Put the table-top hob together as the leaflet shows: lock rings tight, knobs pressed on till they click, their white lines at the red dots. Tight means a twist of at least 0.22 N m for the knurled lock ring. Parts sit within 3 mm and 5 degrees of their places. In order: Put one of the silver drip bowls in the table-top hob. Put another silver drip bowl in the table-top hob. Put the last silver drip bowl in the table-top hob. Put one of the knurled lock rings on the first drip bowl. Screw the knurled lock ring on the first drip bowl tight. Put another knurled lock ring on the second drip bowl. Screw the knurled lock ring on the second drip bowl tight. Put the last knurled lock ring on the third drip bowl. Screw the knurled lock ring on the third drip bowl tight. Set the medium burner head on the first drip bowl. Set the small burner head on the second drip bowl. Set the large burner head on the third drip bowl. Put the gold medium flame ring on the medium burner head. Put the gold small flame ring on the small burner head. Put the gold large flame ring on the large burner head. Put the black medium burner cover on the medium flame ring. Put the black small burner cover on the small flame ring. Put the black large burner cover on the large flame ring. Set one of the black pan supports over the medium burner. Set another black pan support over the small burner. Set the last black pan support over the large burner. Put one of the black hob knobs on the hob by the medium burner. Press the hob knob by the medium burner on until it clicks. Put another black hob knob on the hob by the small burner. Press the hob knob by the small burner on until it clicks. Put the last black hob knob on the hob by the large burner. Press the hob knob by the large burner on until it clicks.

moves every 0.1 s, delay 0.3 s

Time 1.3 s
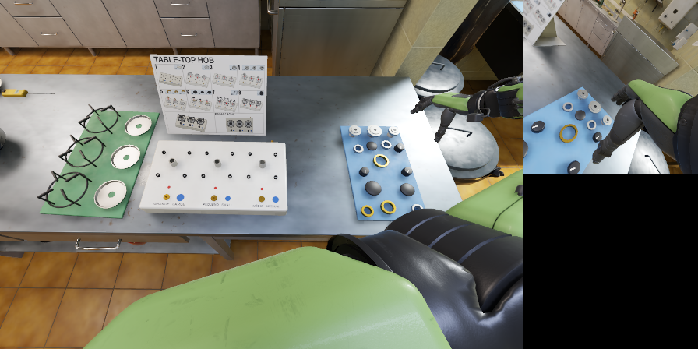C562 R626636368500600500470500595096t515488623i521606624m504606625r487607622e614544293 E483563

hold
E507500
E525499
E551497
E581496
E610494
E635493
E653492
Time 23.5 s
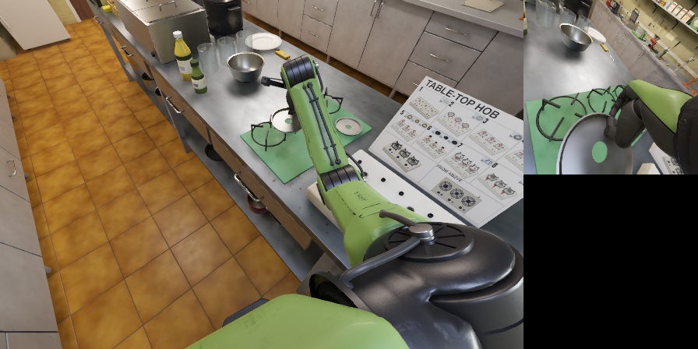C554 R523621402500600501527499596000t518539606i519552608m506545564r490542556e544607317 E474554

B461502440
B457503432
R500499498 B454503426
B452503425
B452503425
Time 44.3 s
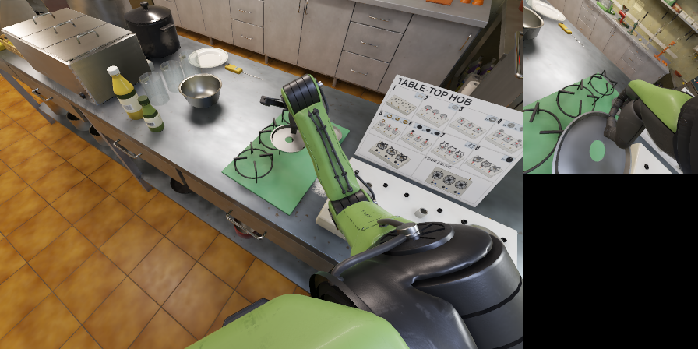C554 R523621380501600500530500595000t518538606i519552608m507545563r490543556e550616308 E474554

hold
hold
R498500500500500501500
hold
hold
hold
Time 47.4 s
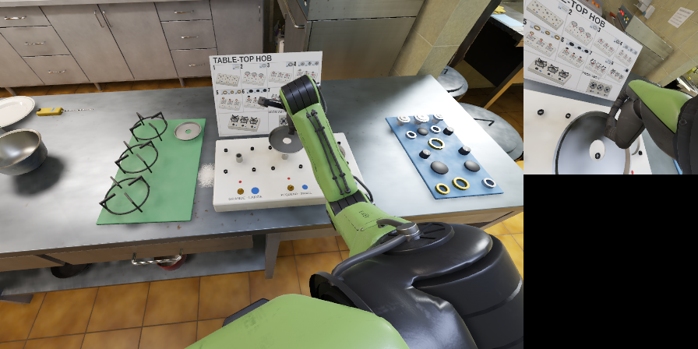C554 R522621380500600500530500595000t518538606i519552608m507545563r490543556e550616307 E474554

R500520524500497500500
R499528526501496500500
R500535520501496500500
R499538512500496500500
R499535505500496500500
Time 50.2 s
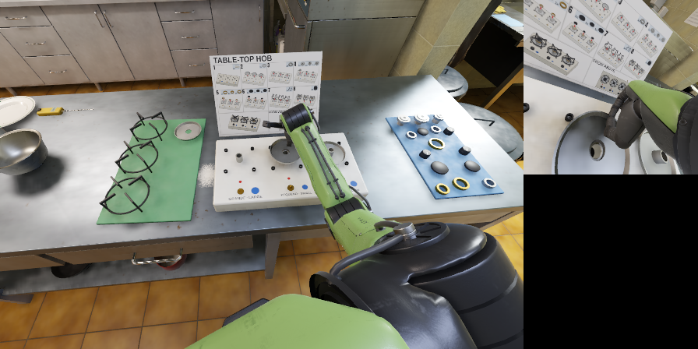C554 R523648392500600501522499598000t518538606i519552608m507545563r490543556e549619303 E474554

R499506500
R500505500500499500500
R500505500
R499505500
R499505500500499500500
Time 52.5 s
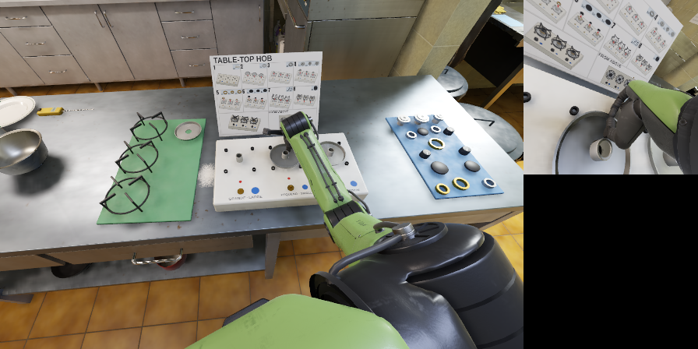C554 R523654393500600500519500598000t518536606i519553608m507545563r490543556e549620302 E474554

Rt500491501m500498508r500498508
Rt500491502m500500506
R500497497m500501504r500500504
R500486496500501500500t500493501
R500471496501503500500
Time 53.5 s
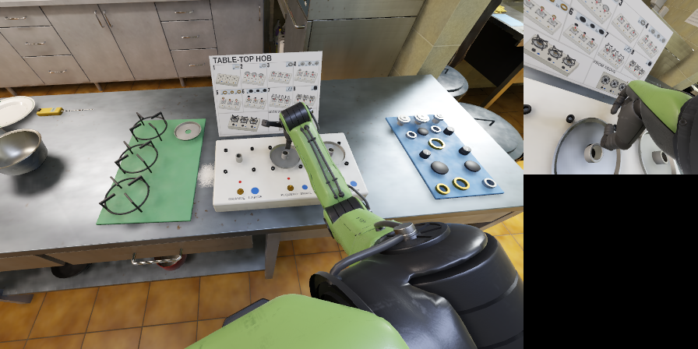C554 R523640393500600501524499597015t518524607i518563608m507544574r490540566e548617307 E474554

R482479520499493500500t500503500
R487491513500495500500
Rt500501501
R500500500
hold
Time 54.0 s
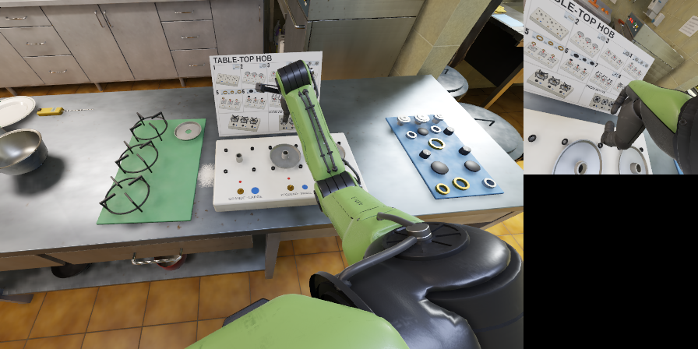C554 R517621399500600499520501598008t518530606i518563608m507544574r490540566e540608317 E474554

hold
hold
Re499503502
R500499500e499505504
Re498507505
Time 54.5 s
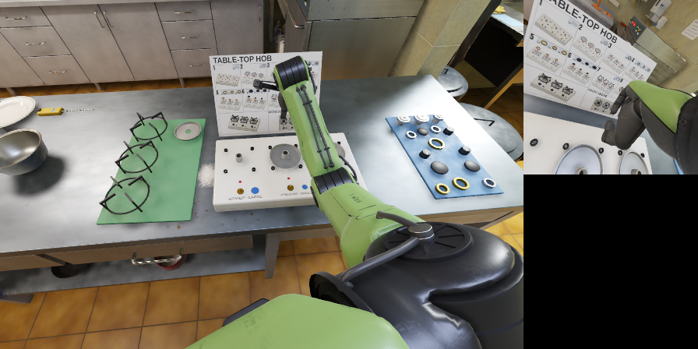C554 R516621399500600500519500598007t518531607i518563608m507544574r490540566e540609317 E474554

Re498507506
Re498509506
Re497510507
Re497511508
Re497511509
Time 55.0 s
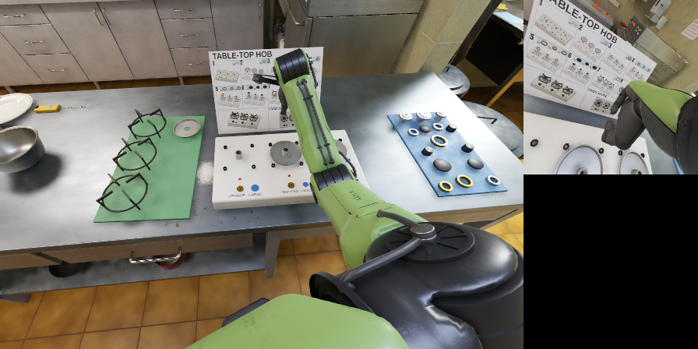C554 R516615399500600500519500598007t518531607i518563608m507544574r490540566e539607320 E474554

Re497510509
Re497510508
Re497509508
Re497510509
Re497508507
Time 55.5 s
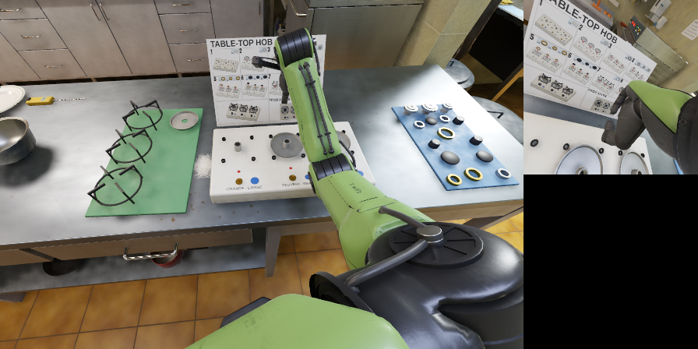C554 R516604399500600500519500598007t518531607i518563608m507544574r490540566e538602324 E474554

Re498506505
R500501500e499504503
Re497510508
Re497509507
Re498506506
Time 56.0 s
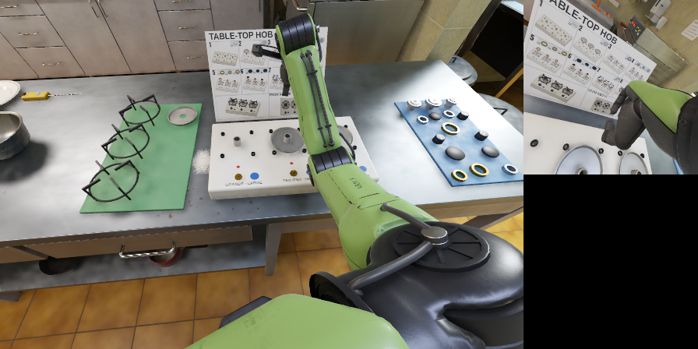C554 R516600400500600500519500598007t518531607i518563608m507544574r490540566e537600326 E474554

Re498507505
Re498507505
Re498507506
R500501500e499504503
Re497510508
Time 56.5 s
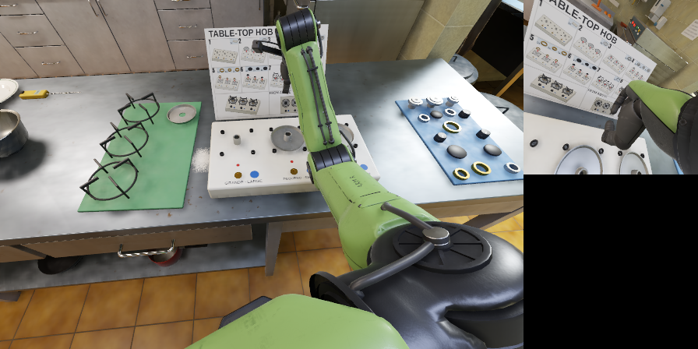C554 R516598400500600500519500598007t518531607i518563608m507544574r490540566e537598326 E474554

Re497508507
Re498505506
Re498506505
Re498507505
Re498507505
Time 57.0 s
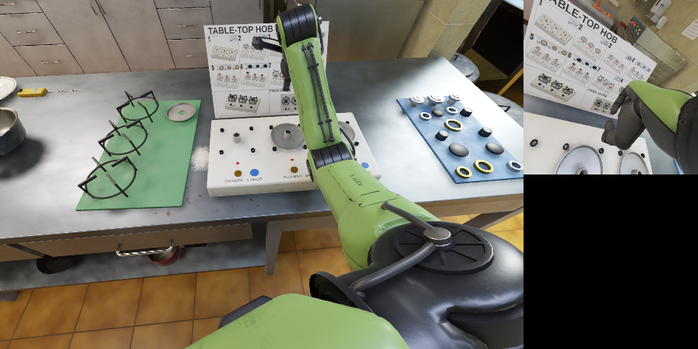C554 R517596400500600500519500598007t518531607i518563608m507544574r490540566e537597327 E474554

Re498507506
Re498507506
Re498506506
Re498506506
Re498506506
Re498506506
Re498506506
R500500500500500500500e498504503
Re498506506
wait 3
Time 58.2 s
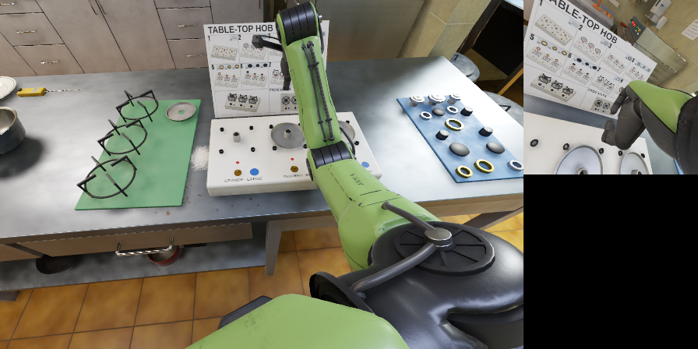C554 R517594400500600500519500598007t518531607i518563608m507544574r490540566e536596327 E474554

B499500502
R500500500 B492500514
B481499532
R499498498 B471499549
R498497496 B467498556
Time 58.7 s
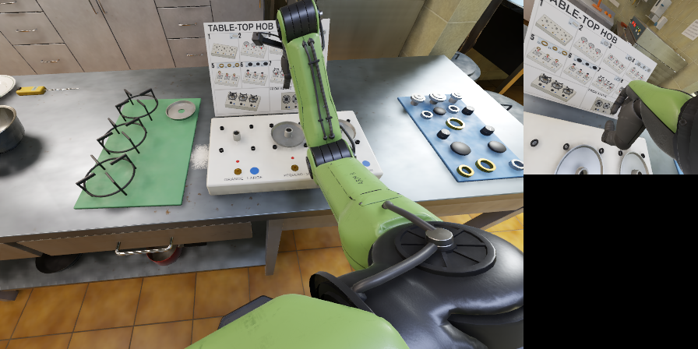C554 R517594399500600500519500598007t518531607i518563608m507544574r490540566e536596327 E474554

B468498554
R500501501500500500500 B475499543
B485500524
R501501502 B498500511
R501501502 B510500515
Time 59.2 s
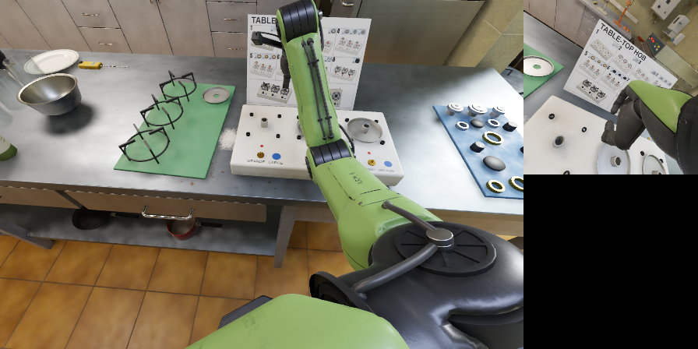C554 R516594400500600500519500598007t518531607i518563608m507544574r490540566e536596328 E474554

R499501502 B522500530
R496502503 B532501548
B541502560
R497501501 B547503569
B549503572
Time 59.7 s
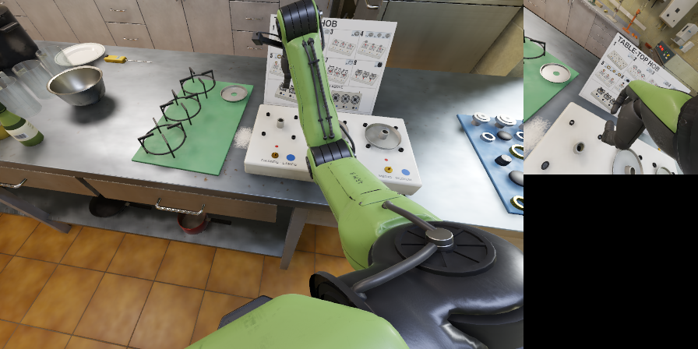C554 R516594400499600500519500598007t518531607i518563608m507544574r490540566e535596328 E474554

R499500500 B549503571
B547503568
B542503561
B533502549
B523501532
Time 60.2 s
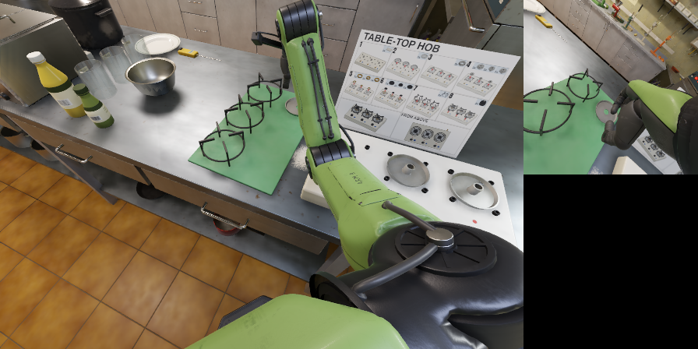C554 R516594400499600500519500598007t518531607i518563608m507544574r490540566e536596327 E474554

R503497496 B513501516
R504497497
R502499498
hold
hold
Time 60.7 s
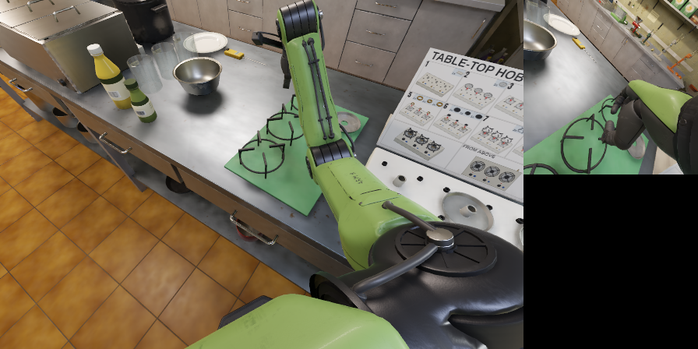C554 R517594399500600500519500598007t518531607i518563608m507544574r490540566e537596327 E474554

hold
hold
hold
R513500504500505500500
R526500509500510500500
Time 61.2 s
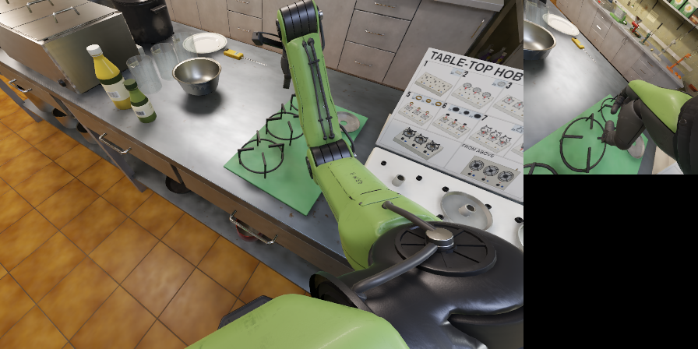C554 R517594400500600500519500598007t518531607i518563608m507544574r490540566e536596327 E474554

R540500514500514500500
R549500517500516500500
R554499518500516500500
R555500518500515499500
R555500518501514499500
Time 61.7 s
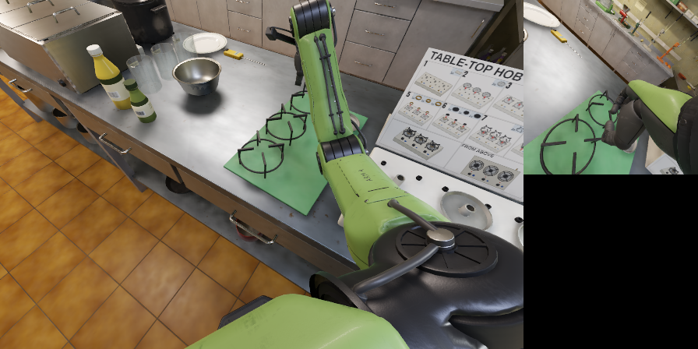C554 R532594405499600500537501593007t518531607i518563608m507544574r490540566e544592329 E474554

R555500518501513500500
R555500518501510500500
R553500518501507499500
R546500515501504499500
R537500512500503500500
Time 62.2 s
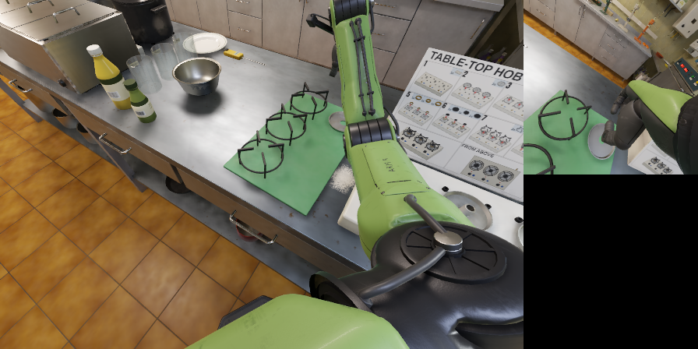C554 R561594416499600499559501581007t518531607i518563608m507544574r490540566e556582332 E474554

R521500506500501500500
hold
hold
hold
hold
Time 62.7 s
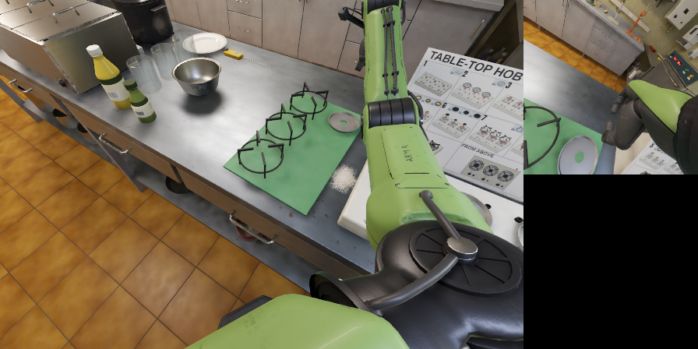C554 R576594421499600499562501578007t518531607i518563608m507544574r490540566e560574334 E474554

hold
R507508497500504500500t500499500i500501500
R513519494500508500500
R515532493500510500500
R513541494500509500500
R508547496500507499500
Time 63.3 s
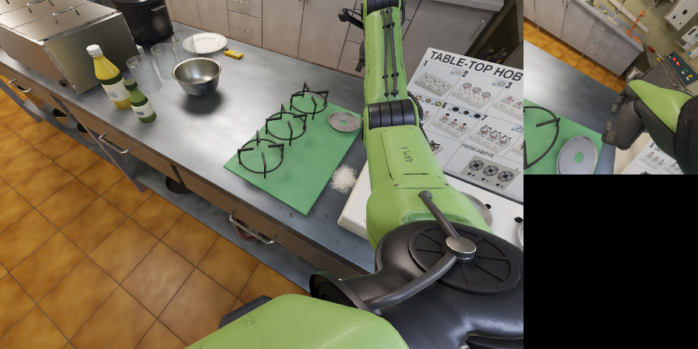C554 R578597420500600500565501576008t518531607i518564608m507544574r490540566e562576332 E474554

R503549498
R500549499
R499546500
R499539501501499500500
R499530501501498500500
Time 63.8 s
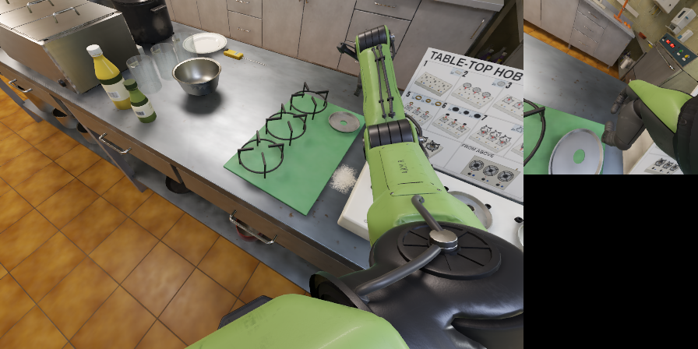C554 R583620418500600499574500568009t518530607i518564608m507544574r490540566e563586328 E474554

R499516500500498500500
R499505500
hold
hold
hold
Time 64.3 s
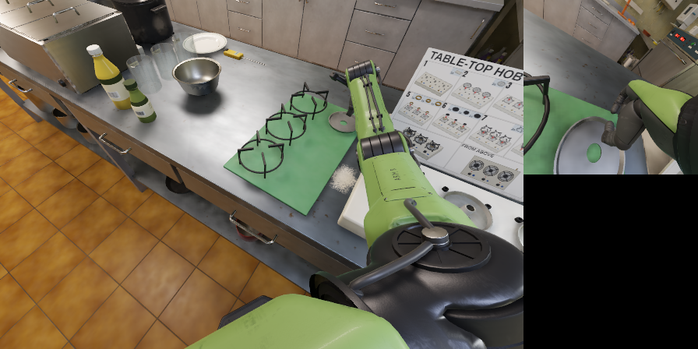C554 R583636418500600500572500569009t518530607i518564608m507544574r490540566e561589327 E474554

R500501500
R500503500
R500504500
R500505500
R499505500
R499505500500499500500
R500505500
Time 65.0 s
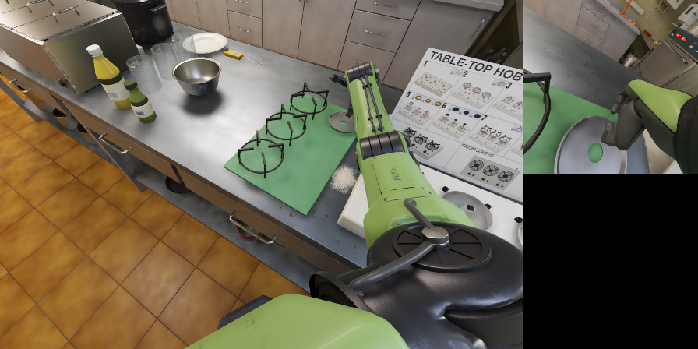C554 R583637419500600500572500569009t518530607i518564608m507544574r490540566e561589327 E474554

R500505500
R499505500500499500500
R499505500
R499505500500499500500
R499505500
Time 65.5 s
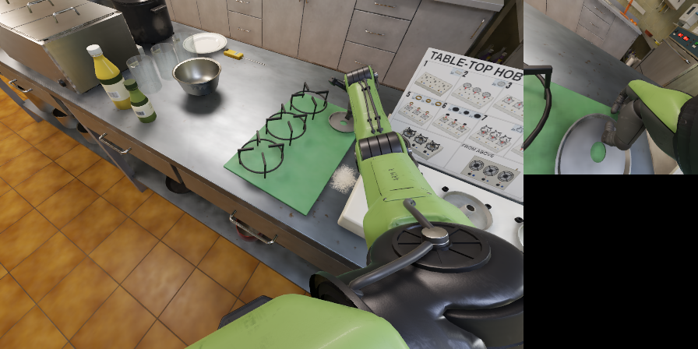C554 R582640419500600500571500570009t518530607i518564608m507544574r490540566e561590327 E474554

R500506500500499500500
R501500501500500500500t500499501 B500500500
R501500500
Rt500498501
hold
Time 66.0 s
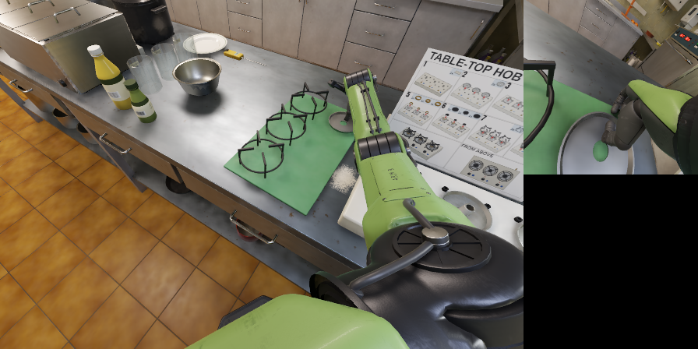C554 R582641419500600500570500571008t517531605i518564608m507544574r490540566e561590328 E474554

hold
hold
Rt500504501i500495500
hold
Ri501495500
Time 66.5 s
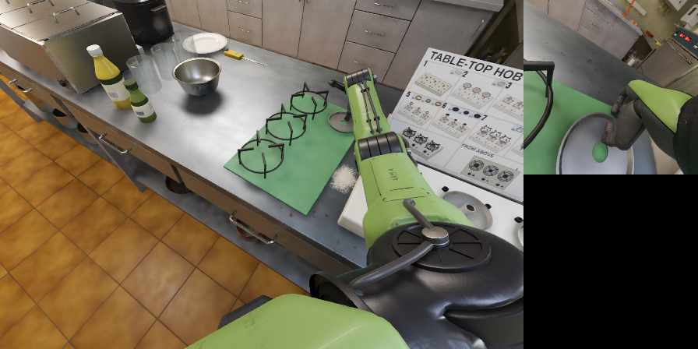C554 R582641419500600500570500571009t518530606i518564608m507544574r490540566e561590327 E474554

Rt500503500i501495500
Ri501495500
Rt500502500i500495500
Rt500502500i500495499
Rt500503500
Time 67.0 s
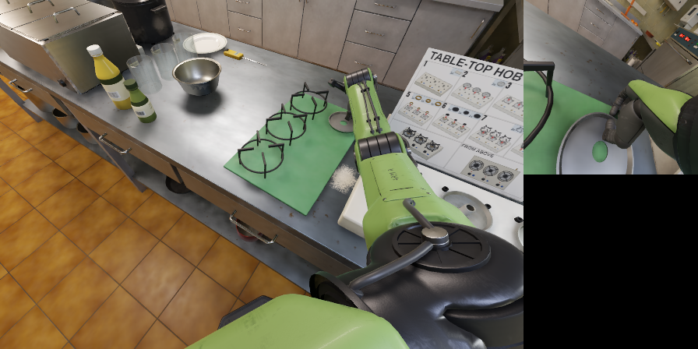C554 R582640419500600500570500571000t518535606i519556608m507544574r490540566e561590327 E474554

Rt500503500
Rt500503501i500500499
Rt500502499i501496498m499500499
Rt501507495i502490494m500500497r500500497
Rt502512491i503485490
Rt502513492m500500497r500500497
R499496500t502514492m500500497r500500497
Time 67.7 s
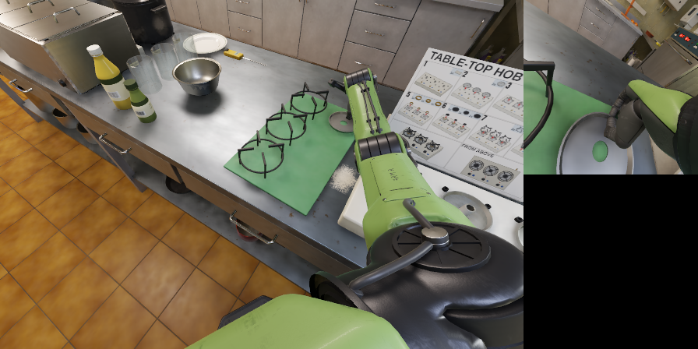C554 R582641419500600500570500571000t518538606i519552608m506544574r490540566e561590327 E474554

R499485500500501500500m500500497
R500470500500503500500m500500497r500500497
R500456500500503500500
R500447500500502500500m500500497r500501497
R500444500
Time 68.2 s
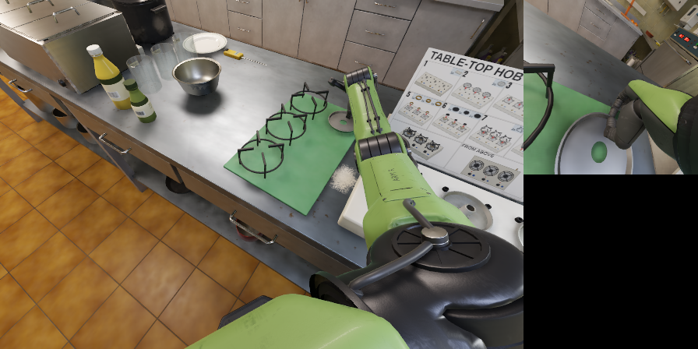C554 R582637419500600500571500570000t518538606i520551608m507544569r490540561e562589327 E474554

R498444499500499500500m500500497r500501498
R494444498500497500500
R484449495499495500500m500501498r500501499
R469461490499494500500
R456476486500494500500
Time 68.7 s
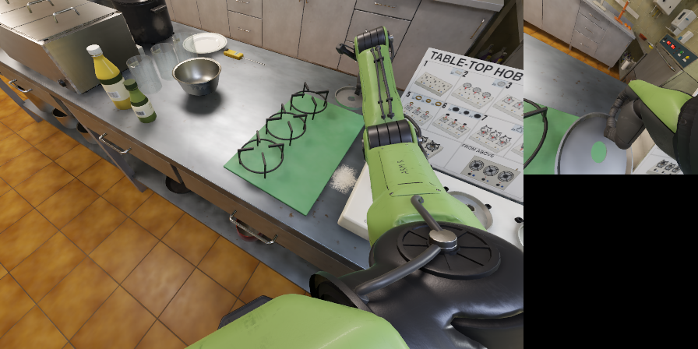C554 R582609419500600501572499569000t518538606i520551608m507544565r490542557e563581330 E474554

R449489483500493500500
R450498483499492500500
R455501485499491500500
R466501490499492501500
R482501495
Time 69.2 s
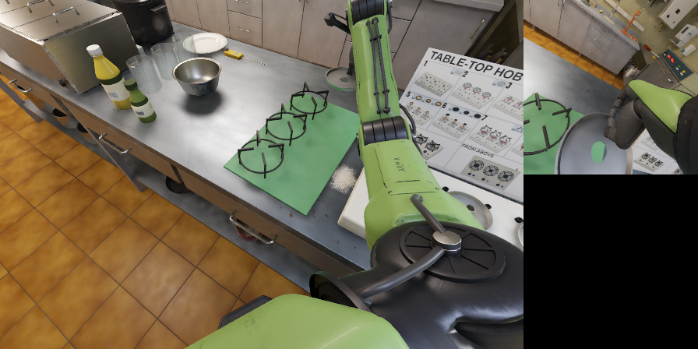C554 R563594412501600501564499577000t518538606i520551608m507545563r490542556e558586330 E474554

R494500499
hold
hold
R499500500
hold
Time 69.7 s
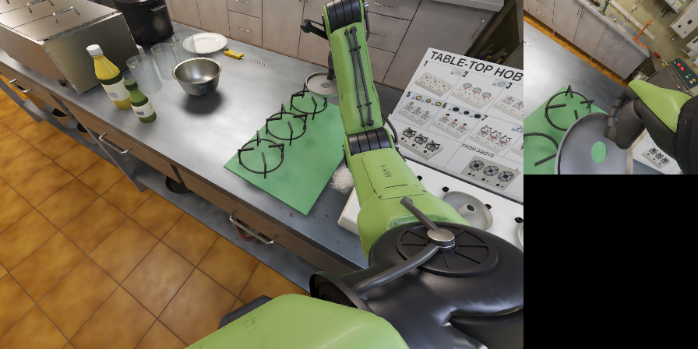C554 R551594408500600500557500582000t518538606i520551608m507545563r490542556e555589329 E474554

Re501496497
R500500501500500500500e500495497
R499499501e501492496
R499499500
hold
hold
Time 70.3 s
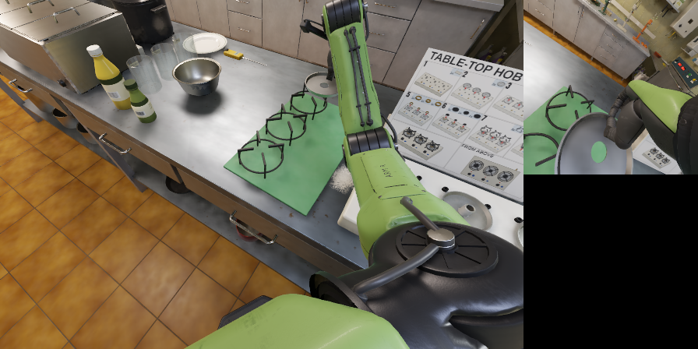C554 R551596408500600500557500582000t518538606i520551608m507545563r490542556e555589328 E474554

hold
hold
B498500500
B489500503
R500499499500500500500 B475500507
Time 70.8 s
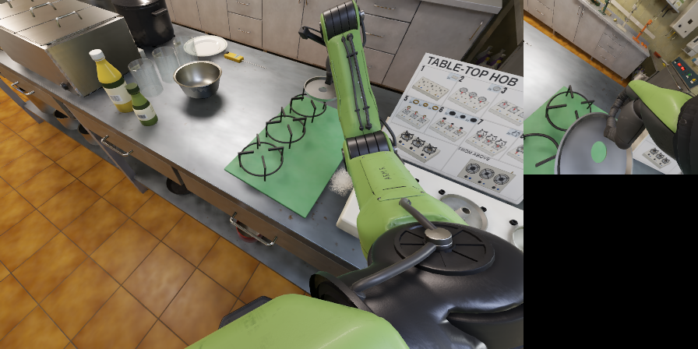C554 R551598408500600500557500582000t518538606i520551608m507545563r490542556e555590328 E474554

B460499513
B450499517
B448499516
B454499513
B467499510
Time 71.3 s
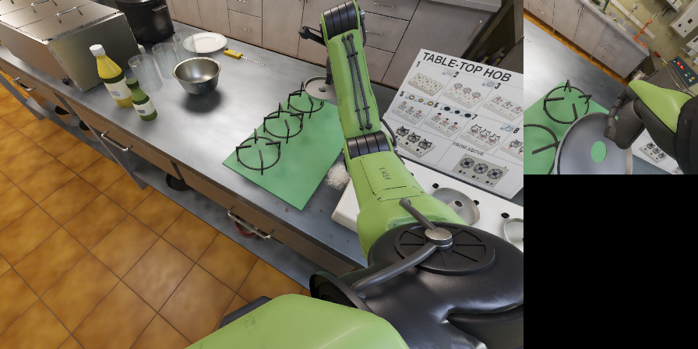C554 R551598408501600500557500582000t518538606i520551608m507545563r490542556e556590325 E474554

B483499505
B490500493
B482500474
R502499499 B467501455
B455502443
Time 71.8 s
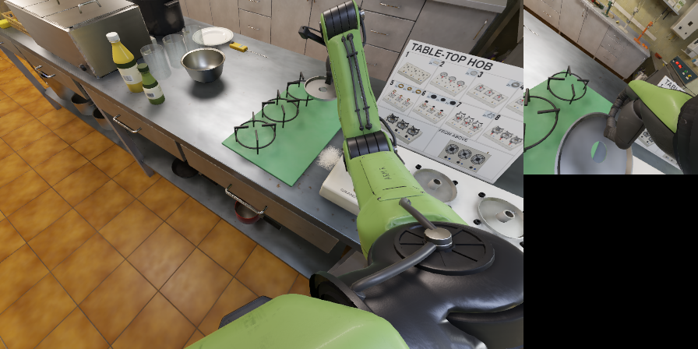C554 R551598408500600501557499582000t518538606i520551608m507545563r490542556e555590328 E474554

R505495493 B451502439
B454502444
B464501456
B479500474
R497501503
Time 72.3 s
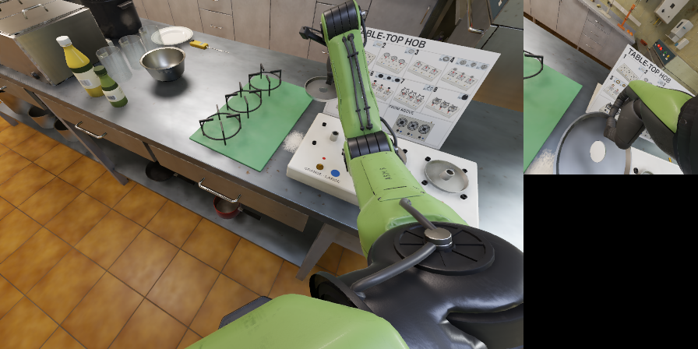C554 R551598408500600500557499582000t518538606i520551608m507545563r490542556e557590326 E474554

R497501503
hold
hold
hold
hold
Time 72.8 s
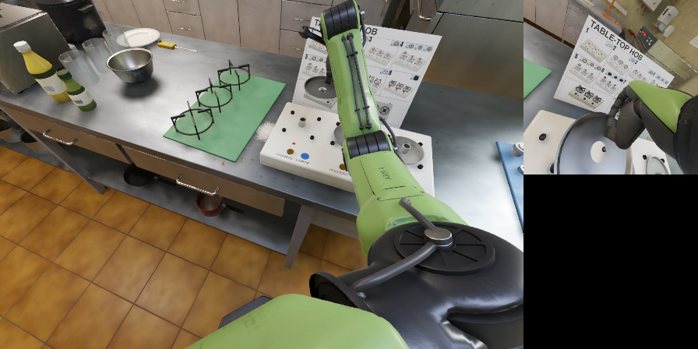C554 R551598408500600500557500582000t518538606i520551608m507545563r490542556e555590328 E474554

hold
hold
hold
hold
R487508499500496500500
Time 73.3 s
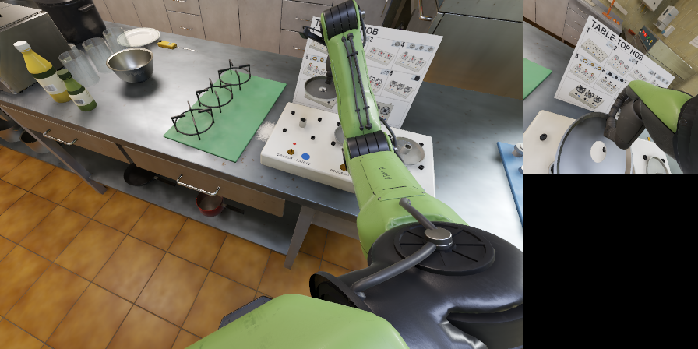C554 R551598408501600500557500582000t518538606i520551608m507545563r490542556e555590328 E474554

R475520499499493500500
R471535499499492501500
R475544499499493501500
R485545499499495501500
R494537500
